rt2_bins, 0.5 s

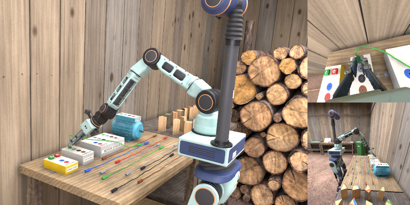R 723 151 90, 70 15 -70, 12 -99 -10, 13. Base. Camera -439 1335 646, 49 -85 -19, -86 -51 6

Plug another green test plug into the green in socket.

0 123 127 137 128 129 128 207 128 128 128
